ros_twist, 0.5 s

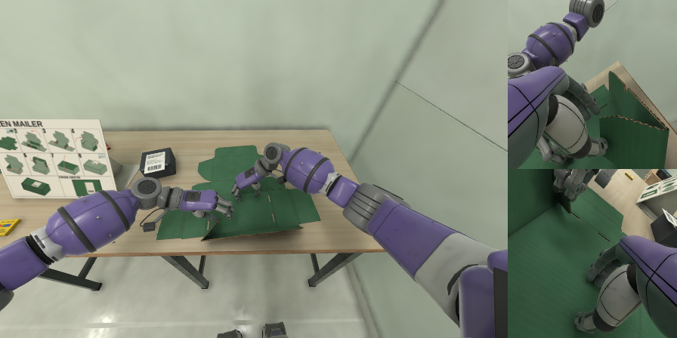R 464 -36 17, 1 0 -100, -1 100 0, 46, tips 16 15 124, 24 76 125, 7 75 125, -10 41 63. L 360 55 73, -3 -46 -89, 5 88 -46, 34, tips 15 -22 124, 24 -70 126, 6 -71 125, -10 -40 66. Base. Camera 86 -11 571, 68 -9 -73, -14 -99 0

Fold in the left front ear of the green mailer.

right_twist: {linear: {x: 0.000, y: 0.000, z: 0.000}, angular: {x: 0.00, y: 0.00, z: 0.00}}
right_gripper: {position: 0.043}
right_thumb: {thumb_x: 0.000, thumb_y: 0.000, thumb_z: 0.000}
right_index: {index_x: 0.000, index_y: 0.000, index_z: 0.000}
right_middle: {middle_x: 0.000, middle_y: 0.000, middle_z: 0.000}
right_ring: {ring_x: 0.000, ring_y: 0.000, ring_z: 0.000}
left_twist: {linear: {x: 0.017, y: 0.055, z: -0.014}, angular: {x: 0.48, y: -0.10, z: 0.02}}
left_gripper: {position: 0.015}
left_thumb: {thumb_x: 0.000, thumb_y: -0.014, thumb_z: 0.000}
left_index: {index_x: 0.000, index_y: 0.020, index_z: 0.000}
left_middle: {middle_x: 0.000, middle_y: 0.015, middle_z: 0.000}
left_ring: {ring_x: 0.000, ring_y: 0.000, ring_z: 0.000}
cmd_vel: {linear: {x: 0.000, y: 0.000}, angular: {z: 0.000}}
